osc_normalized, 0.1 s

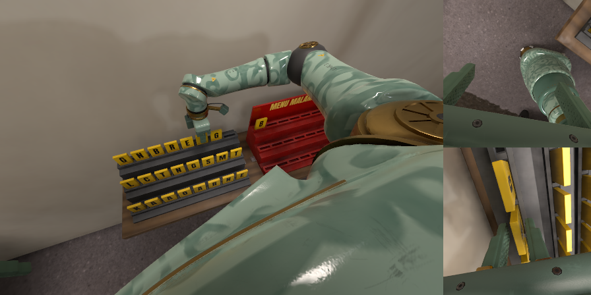R 442 -219 961, 0 1 -100, -94 33 0, 23. L 312 329 1070, 0 0 -100, 0 -100 0, 110. Base. Head -38 56. Camera 94 -44 1455, 44 -34 -83, -61 -79 0

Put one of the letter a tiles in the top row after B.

[0.002, 0.002, -0.004, 0.000, 0.000, 0.000, 1.00, 0.000, 0.000, 0.000, 0.000, 0.000, 0.000, -1.00, 0.000, 0.000, 0.000, 0.000, 0.000]
